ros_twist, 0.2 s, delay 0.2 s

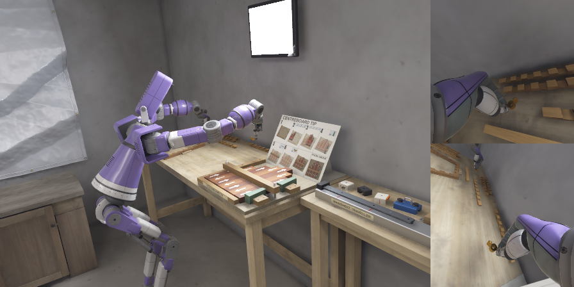R 680 -262 149, 1 1 -100, 63 78 1, 0, tips 15 40 125, 16 54 125, 7 45 64, -10 42 57. L 704 412 78, 0 0 -100, -85 -53 0, 0, tips 15 -40 125, 16 -54 126, 7 -44 66, -10 -41 58. Base. Camera -451 -1859 703, 45 85 -28, 86 -49 -10

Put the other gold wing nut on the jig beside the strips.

right_twist: {linear: {x: 0.000, y: 0.000, z: 0.000}, angular: {x: 0.00, y: 0.00, z: 0.00}}
right_gripper: {position: 0.000}
right_thumb: {thumb_x: 0.000, thumb_y: 0.000, thumb_z: 0.000}
right_index: {index_x: 0.000, index_y: 0.000, index_z: 0.000}
right_middle: {middle_x: 0.000, middle_y: 0.000, middle_z: 0.000}
right_ring: {ring_x: 0.000, ring_y: 0.000, ring_z: 0.000}
left_twist: {linear: {x: -0.001, y: -0.004, z: 0.137}, angular: {x: 0.00, y: 0.00, z: 0.00}}
left_gripper: {position: 0.000}
left_thumb: {thumb_x: 0.000, thumb_y: 0.000, thumb_z: 0.000}
left_index: {index_x: 0.000, index_y: 0.000, index_z: 0.000}
left_middle: {middle_x: 0.000, middle_y: 0.000, middle_z: 0.000}
left_ring: {ring_x: 0.000, ring_y: 0.000, ring_z: 0.000}
cmd_vel: {linear: {x: 0.000, y: 0.000}, angular: {z: 0.00}}
